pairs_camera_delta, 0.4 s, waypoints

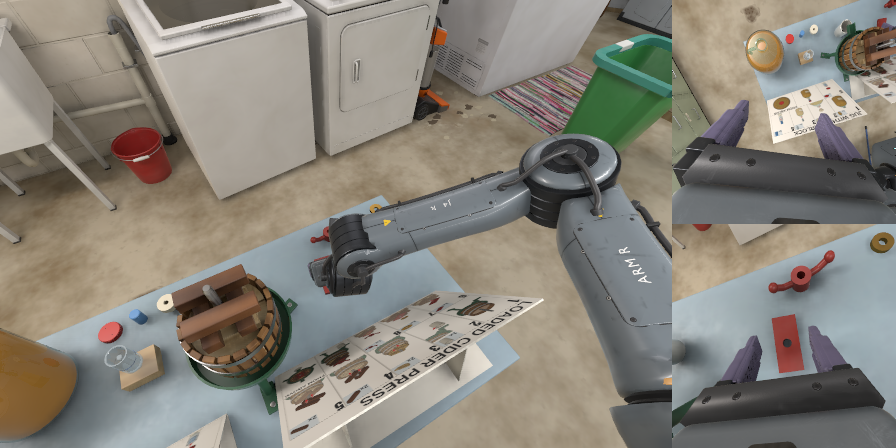R -20 96 729, -20 4 98, 94 -26 20, 67. L -520 122 87, 1 42 91, 100 -1 -1, 94. Base. Head -29 53. Camera 705, 0 -60 -80

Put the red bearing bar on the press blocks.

R: position x=-2 y=+23 z=+42 rotation rx=+0.0 ry=+0.0 rz=-0.1 | L: position x=+0 y=+0 z=+0 | base forward=+0 left=+0 turn_left=+0.0 | head pan=+0.1 tilt=+0.0
